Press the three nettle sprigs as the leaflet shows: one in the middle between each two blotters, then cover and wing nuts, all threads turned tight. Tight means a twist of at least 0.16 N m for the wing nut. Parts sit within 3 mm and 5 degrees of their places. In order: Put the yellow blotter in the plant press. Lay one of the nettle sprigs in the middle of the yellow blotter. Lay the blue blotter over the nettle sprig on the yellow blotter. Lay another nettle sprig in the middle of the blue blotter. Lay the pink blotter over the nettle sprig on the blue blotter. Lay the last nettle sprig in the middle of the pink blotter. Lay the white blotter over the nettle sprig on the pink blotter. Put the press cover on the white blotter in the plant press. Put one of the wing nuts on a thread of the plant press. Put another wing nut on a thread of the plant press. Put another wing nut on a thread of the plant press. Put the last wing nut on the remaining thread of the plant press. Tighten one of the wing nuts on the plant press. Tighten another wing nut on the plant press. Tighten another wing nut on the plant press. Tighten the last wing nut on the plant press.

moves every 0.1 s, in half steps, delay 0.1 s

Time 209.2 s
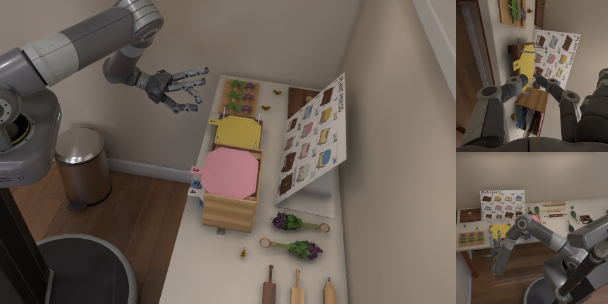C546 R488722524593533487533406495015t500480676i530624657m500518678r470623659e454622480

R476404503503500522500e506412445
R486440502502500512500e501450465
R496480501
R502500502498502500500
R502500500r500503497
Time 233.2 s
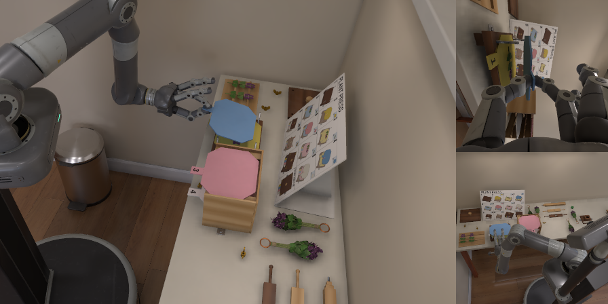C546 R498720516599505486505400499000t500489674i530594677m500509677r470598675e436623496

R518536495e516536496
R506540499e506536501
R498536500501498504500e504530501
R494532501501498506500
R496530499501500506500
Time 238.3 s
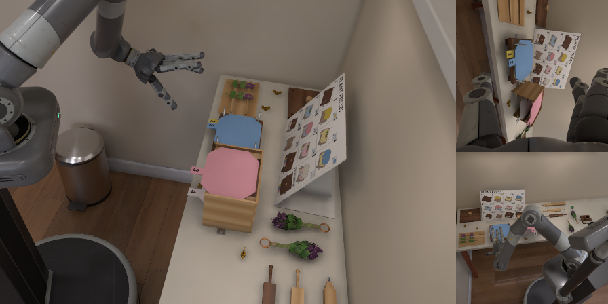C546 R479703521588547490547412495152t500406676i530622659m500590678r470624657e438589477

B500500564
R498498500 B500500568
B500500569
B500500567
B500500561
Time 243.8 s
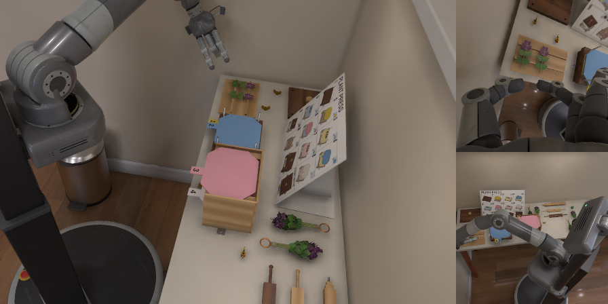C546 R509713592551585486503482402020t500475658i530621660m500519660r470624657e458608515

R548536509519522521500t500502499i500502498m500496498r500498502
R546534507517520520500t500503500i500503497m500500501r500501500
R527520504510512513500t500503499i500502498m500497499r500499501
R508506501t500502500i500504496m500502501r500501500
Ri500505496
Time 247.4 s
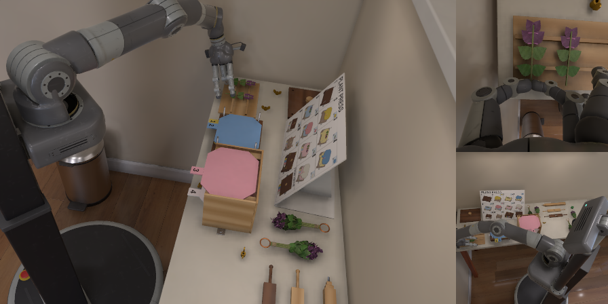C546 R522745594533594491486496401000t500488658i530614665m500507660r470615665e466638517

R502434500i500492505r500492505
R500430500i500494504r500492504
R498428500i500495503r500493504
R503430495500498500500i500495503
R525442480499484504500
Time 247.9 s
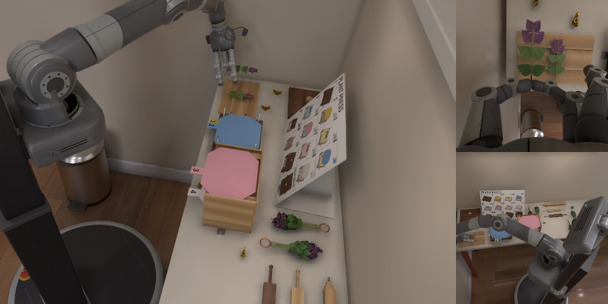C546 R522727594533594492486496401000t500488658i530604672m500507660r470603672e467625514

R547456463497470507500
R555466449499466508500
R552468442501464508500
R547472432499464506500
R542476427499464506500
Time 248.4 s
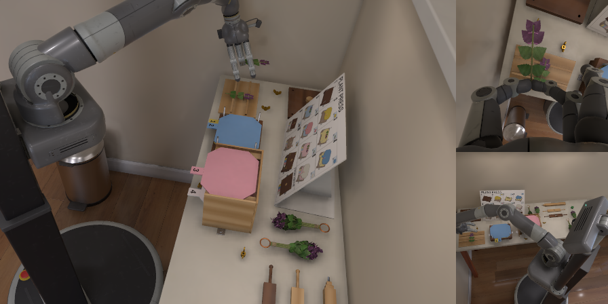C546 R532716586530595498508495400000t500488658i530600674m500507660r470600674e477614499

R537480422499464506500
R534484416499464506500
R528488413501464506500
R523488412501466504500
R517492407499466504500
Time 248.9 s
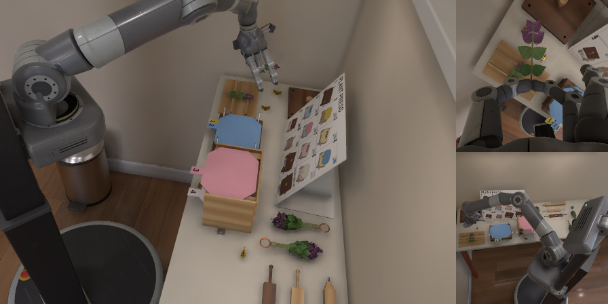C546 R543709562524597508546496411000t500488658i530600674m500507660r470600674e487605474

R510494405499464504500
R504496404499464504500
R498498405498464502500
R492500404496464503500e503500398
R484500405496464503500
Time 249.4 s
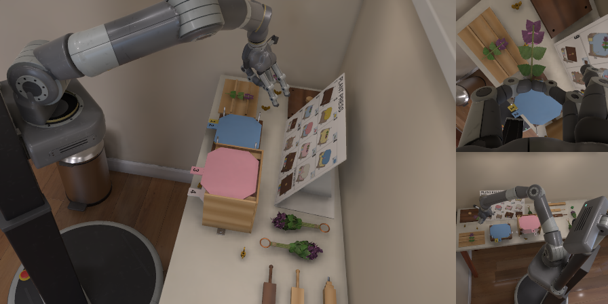C546 R545708536518597514574496433000t500488658i530600674m500507660r470600674e491600446

R478502404496464503500
R470504405496464503500
R463504410496464503500
R457506411496464503500
R447506415496464503500
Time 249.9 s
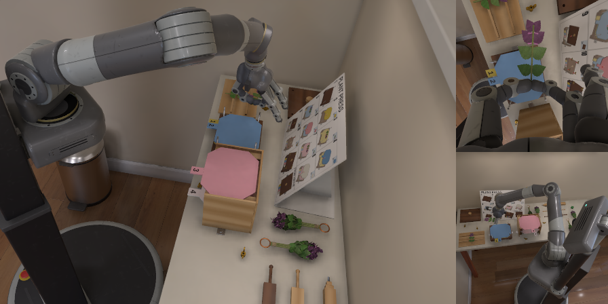C546 R538708510512598517593495463000t500488658i530600674m500507660r470600674e487600419

R446512421496468503500
R465538453496480503500e492524457
R488566486
R501580504
R503576504
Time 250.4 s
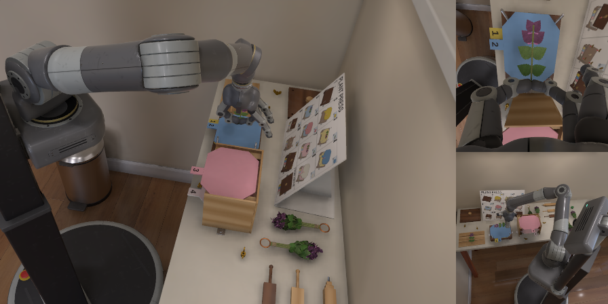C546 R527717493507598517599496485000t500488658i530600674m500507660r470600674e483604403

R500544498
R500512498
hold
hold
R500516500
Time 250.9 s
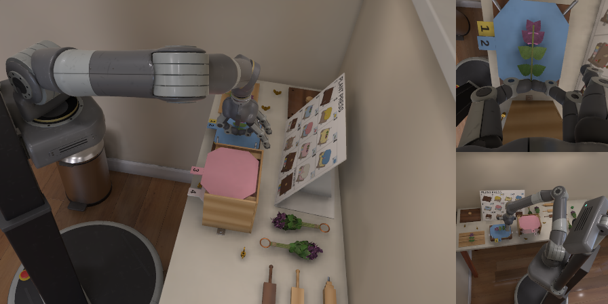C546 R528727494506598516599496485000t500488658i530600674m500507660r470600674e486610405

R500532500500498500500
R500538502
R500534502502498498500e508526499
R500526500e506522497
R500518498500500500500e504514499
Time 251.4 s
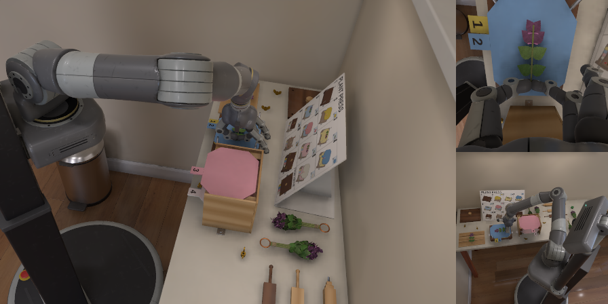C546 R528735494507598517599496486000t500488658i530600674m500507660r470600674e488615406

hold
hold
hold
hold
Ri500507496m500498498r500507496
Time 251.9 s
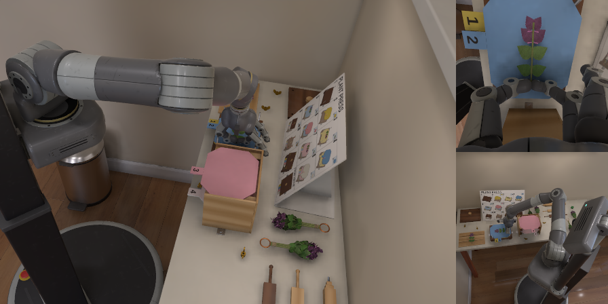C546 R528737494507598517599496486000t500488658i530600674m500507660r470600674e489616406

R500496500t500501499i500515491m500500499r500515491
R500492500t500496500i500518488m500506500r500518488
R500484500t500490501i500515489m500511500r500515489
R498466500t500492501i500511492r500511492
R498444500t500494500i500507495r500507494
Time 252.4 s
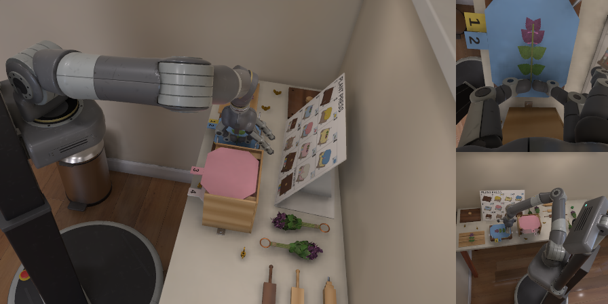C546 R528735494507598517599496486004t500485658i530617663m500512660r470617663e488615406

R500422500i500504497
R500406500i500501499e474450488
R500400500
R500408500i500501498r500501499
R500444502i500503497
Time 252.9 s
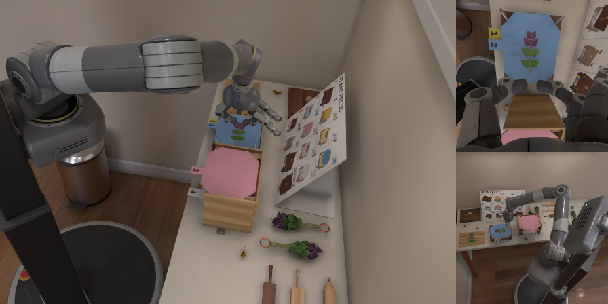C546 R528716494507598517599495486016t500479658i530623659m500518660r470624657e482602403

Ri500504496
hold
R500502500
hold
Rt500492508m500508507
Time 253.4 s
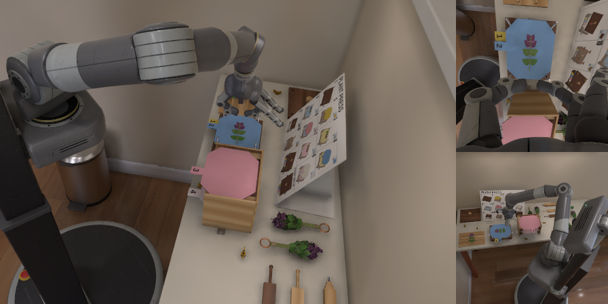C546 R528706494507598517599496486016t500479658i530621660m500519660r470624657e480598403

Rt500472519m500530518
Rt500445521m500549520
Rt500439512m500557512
Rm500540502
Rm500527497
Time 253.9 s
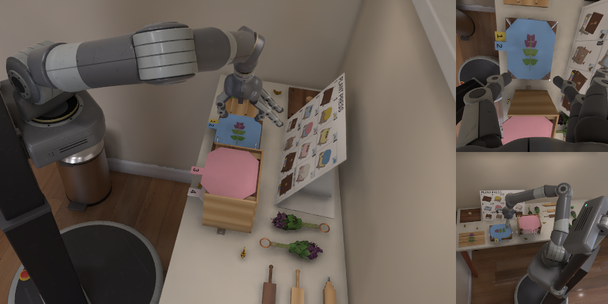C546 R527706494507598517599496486106t500435681i530621660m500564682r470624657e480598403

Rt500488496
hold
Rt500496498m500501499
B493500506
B481500516
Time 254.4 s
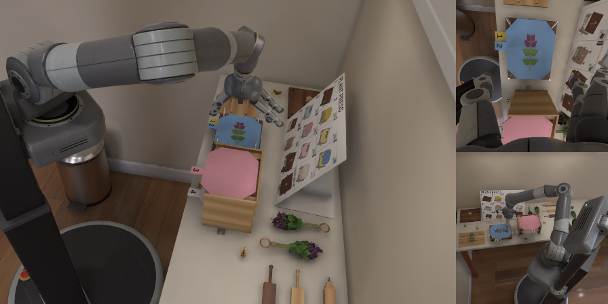C546 R528706494507598517599496486152t500409676i530621660m500591679r470624657e480598403

B468499526
B457499535
R498498500 B448498541
R498498500 B443498547
B440497549
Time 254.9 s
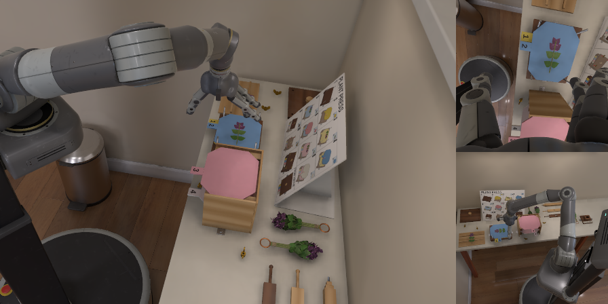C546 R506706496504598517600496497152t500408676i530621660m500590678r470624657e468598401

B440497550
B442498547
B448498541
B457498536
B468499527
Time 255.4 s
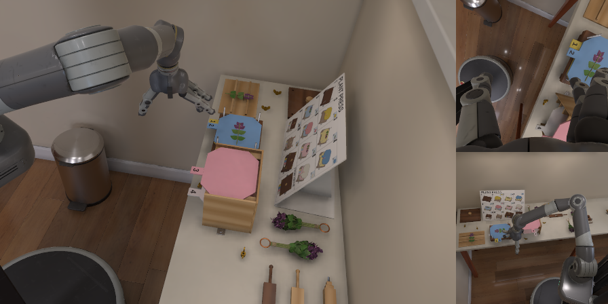C546 R468706494502598518599495516152t500408676i530621660m500590678r470624657e450598393

R502502502 B480499515
R506502499
R504502499
hold
hold
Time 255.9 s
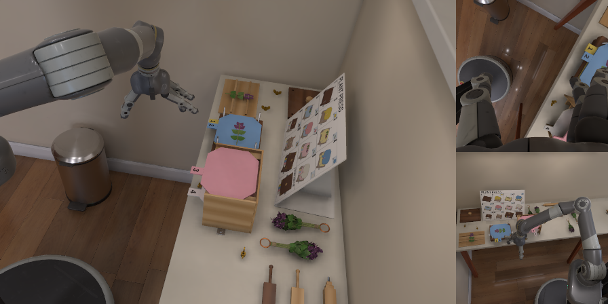C546 R458706492501598518598495521152t500408676i530621660m500590678r470624657e444598390

hold
hold
hold
hold
R502500500500502498500t500501500i500503497m500499500
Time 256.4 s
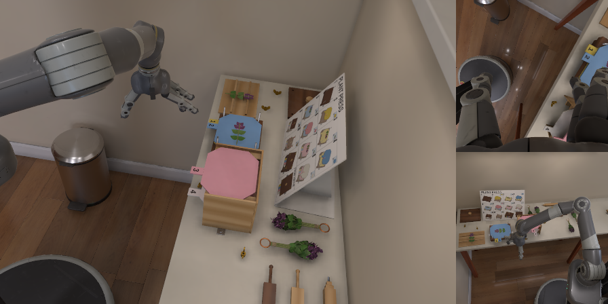C546 R458706492501598518598496521152t500408676i530621660m500590678r470624657e444598390

R514508502497512492500t500510500m500490500
R527518502494524485500t500513500m500488500
R529522504493528481500t500512500m500489500
R527524504493526479500t500509500m500489500
R522526501491526477500t500507500m500489500
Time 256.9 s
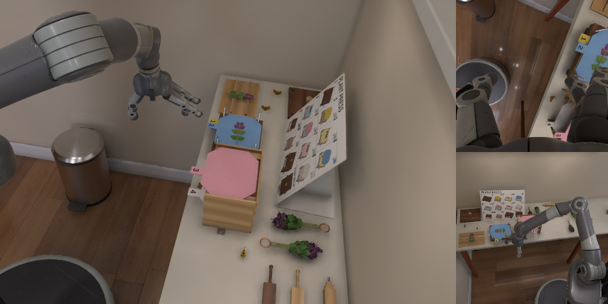C546 R463709493512598513599487507136t500419676i530620661m500578678r470624657e442593398

R516528502489524477500t500507500m500489500
R512530500488522475500t500506500m500489500
R508532497488522473500t500507500m500489500
R503532495488520473500t500507500m500489500
R501532492486516472500t500508500m500489500e487514579
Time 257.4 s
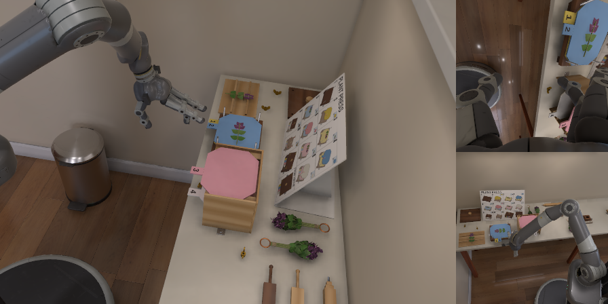C546 R468717492535594498593465486110t500429677i530620661m500562678r470625657e438589418

R498532488484514472500t500508500m500488500
R495532482483512470500t500509500m500488500
R493530479485510468500t500509500m500488500
R490526473485506468500t500509500m500488500
R493522467485504468500t500509500m500488500
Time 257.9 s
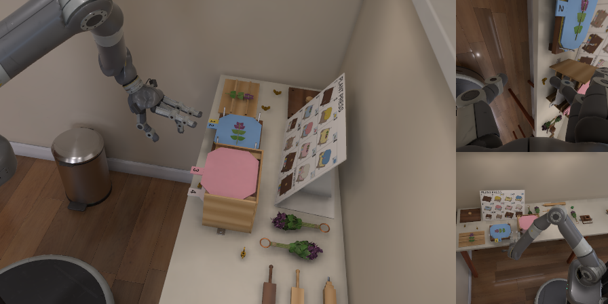C546 R469725489556581482579442481086t500438677i530620661m500547678r470625657e433593440

R494516460485502468500t500509500m500488500e479532564
R496512456487498468500t500509500m500487500e480532557
R499506452489496465500t500511500m500487500e478530556
R504498445489496465500t500511499m500487499
R507492440491494467500t500512499m500494499
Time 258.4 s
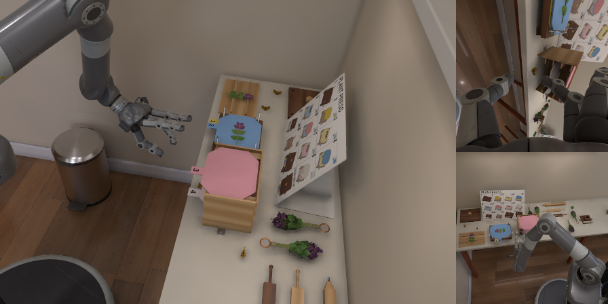C546 R468729477579555473554416489052t500452677i530620661m500527678r470625657e427601457

R510486434493492467500t500513500m500495500
R514480431493490467500t500512500e483532535
R518474429495488466500t500512500e486534530
R523470424497488466500t500513500e486536530
R529464419499488468500t500502499m500497499r500500501e488538528
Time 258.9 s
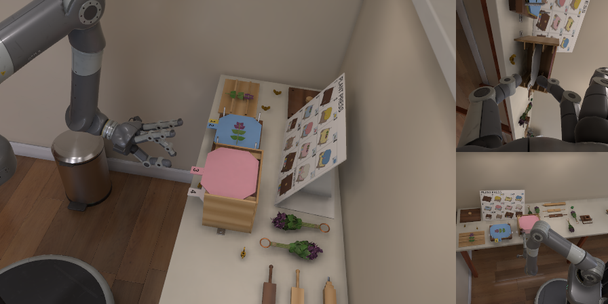C546 R472723459594525478525403498027t500468676i530620661m500519678r470625657e422609467

R529462423500488470500t500503499i500502498m500493498r500497503e493538523
R517476453499492482500t500505500i500504496m500501500r500500501
R506492485t500504499i500504497m500498499r500499501
Rt500505499i500501499m500496498r500493506
Rt500500501i500505495m500502500r500501499
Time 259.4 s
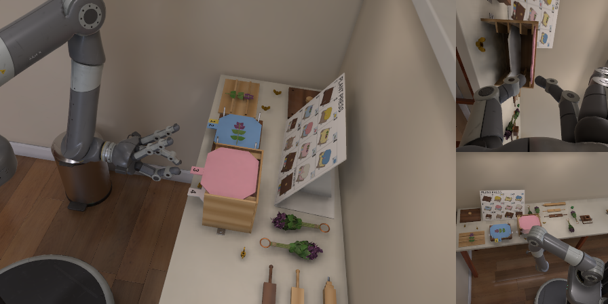C546 R478716444599506487506400499017t500476676i530620661m500516677r470624658e421615472

R504502497t500502500i500502498m500499500r500499500
R525504492t500501501i500504497m500505502r500504496
R547504487t500501499i500501499m500499500r500502499
R552504484t500501500i500501499m500503501r500503498e530500471
R547502487e526498472
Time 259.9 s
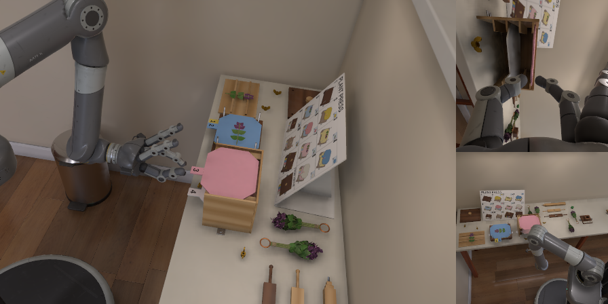C546 R483716442599505486505400499015t500478676i530625657m500516677r470624658e423616469

R537500492500500500500i500504496e521498477
R526500496e514498484
R514500498e507498491
Re503498495
R500498500
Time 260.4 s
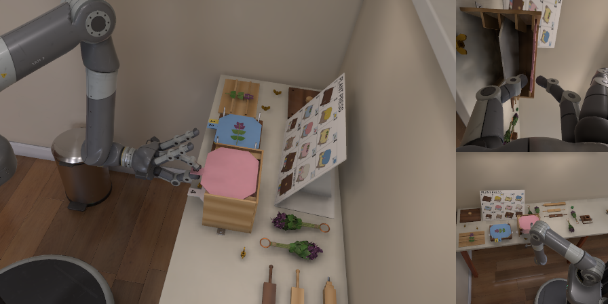C546 R492717440599505486505400499016t500479675i530622660m500518678r470625657e428615464

hold
Rt500503500i500503497m500496500
Rt500504500m500495500
hold
Rt500504500m500495500
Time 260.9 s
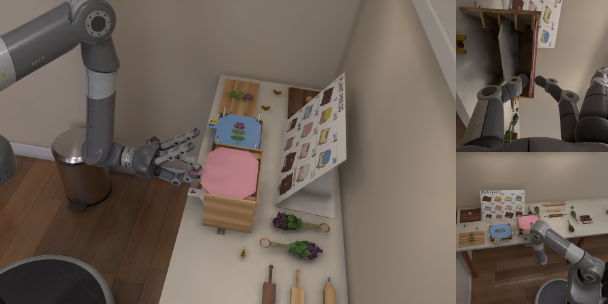C546 R492717440599505486505400499012t500481675i530621660m500516678r470625657e428615464

Rt500504500m500495500
Rt500504500m500495500
Rt500504500m500495500
Rt500502499m500495498r500499501
Rt500510495i500500499m500483491r500496503
Rt500518491i500497503m500471483r500493506
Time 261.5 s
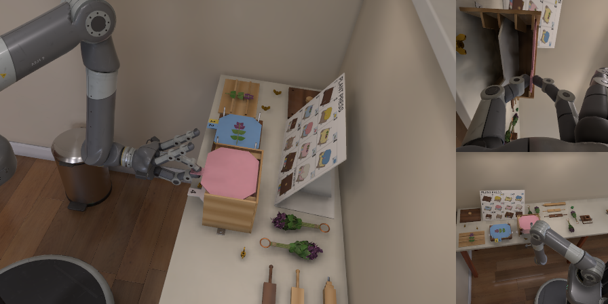C546 R492717440599505486505400499001t500485676i530621660m500509678r470625657e428615464

Rt500521489i500494505m500469481r500492507
Ri500493505m500469482r500492506
R496500501t500520490i500493505r500492506
R478500503i500494504r500492506
R456500506i500494504r500492505
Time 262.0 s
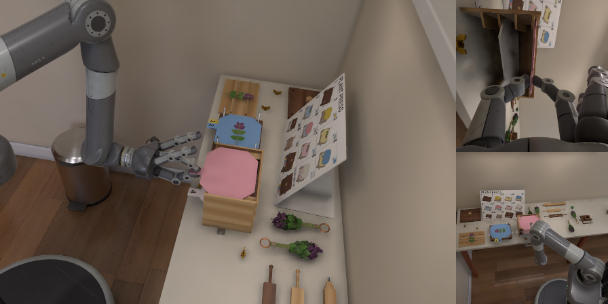C546 R491717440599505486505400499000t500487675i530611668m500508677r470613666e428615464

R443500508500500498500i500494504r500492505
R433500510i500494504r500496503e463516540
R423500511499502496500i500496502r500495503e458516545
R413498513e441522553
R407498514499500496500r500501499e430522559
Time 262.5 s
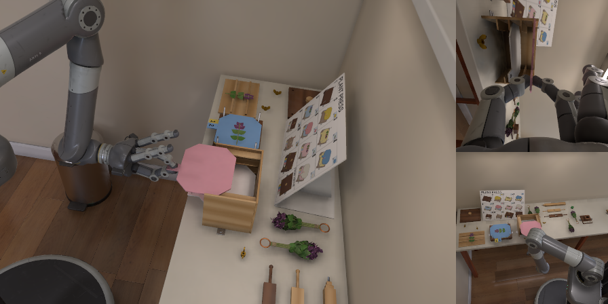C546 R473716443599504486504400499000t500487675i530603673m500508677r470604673e419618474

R407498514499500496500i500497501e422524558
R405498514499502496500i500496502e415520555
R404496518499502496500e416516547
R416494533t500518491i500495502e422502536
R437492550e440488521
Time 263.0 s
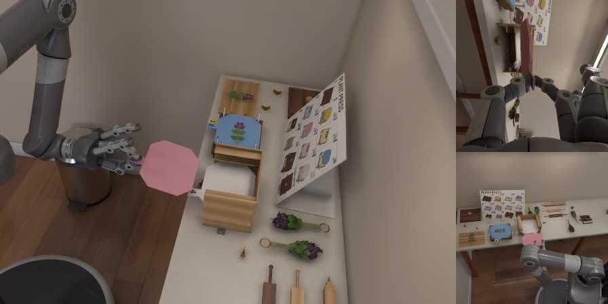C546 R446715448599501486501400500000t500488674i530599674m500508677r470603674e398623489

R472490573e478472501
R507488590i500498501e504464489
R522488598e514464486
R525488599e520472485
R528488597500498502500e526480482
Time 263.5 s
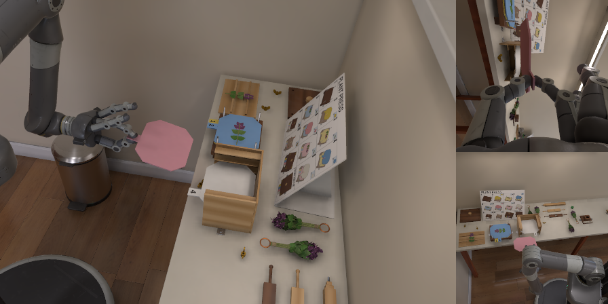C546 R443713470599501485501400500000t500488674i530595676m500508677r470603674e392616489

R536490594e528486484
R547494588e532498485
R557496585e540504482
R566500575500498502500e547512479
R573504568e549516479
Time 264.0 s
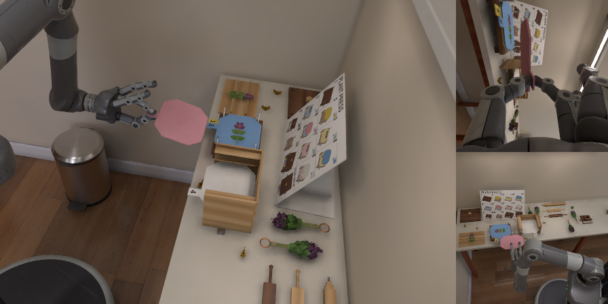C546 R456711495599502485502400500000t500488674i530595676m500508677r470603674e400614485

R582506561e553522476
R585508554500498502500e553526474
R590512537e554526470
R596516518503496504500
R599520500
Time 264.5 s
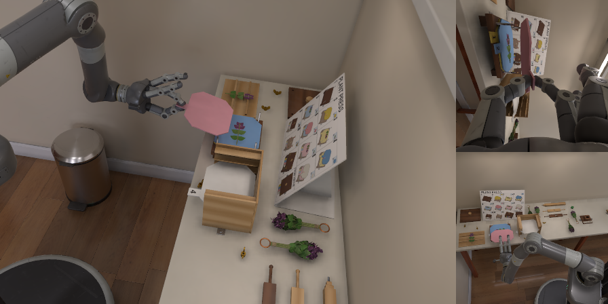C546 R479713509599503484503400500000t500488674i530595676m500508677r470603674e414621479

R592520491e547522465
R557512492500496502500
R519506495
Rt500518492m500468481
hold
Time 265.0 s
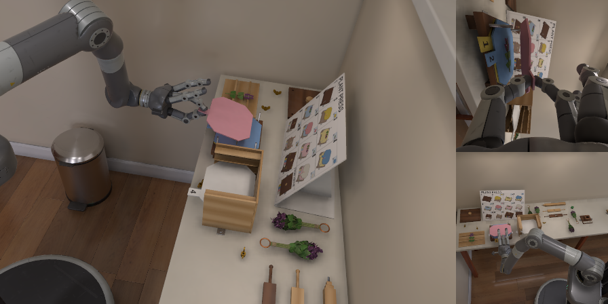C546 R494716508599505486505400499000t500488674i530595677m500508677r470603674e423625472

hold
hold
hold
R500500498
hold
